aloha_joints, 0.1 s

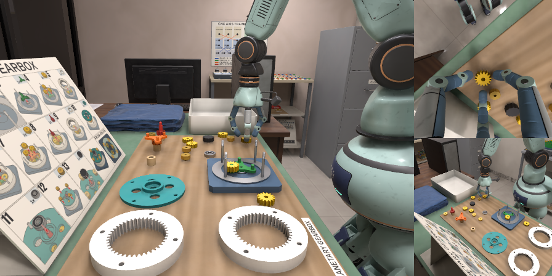R joints 16 17 133 5 23 -55, 316 -100 35, 0 0 -100, 83 56 -1, 42, tips 0 -29 146, 25 15 146, -25 15 146. Torso joints 270. Base. Camera 286 726 288, 18 -93 -31, -98 -19 1
[0.284, 0.289, 2.320, 0.090, 0.399, -0.961, 0.30, 0.000, -0.029, 0.146, 0.025, 0.015, 0.146, -0.025, 0.015, 0.146, 0.270, 0.000, 0.000, 0.000]

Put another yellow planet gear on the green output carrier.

[0.282, 0.312, 2.323, 0.096, 0.372, -0.966, 0.25, 0.000, -0.025, 0.146, 0.021, 0.013, 0.146, -0.022, 0.013, 0.146, 0.270, 0.000, 0.000, 0.000]
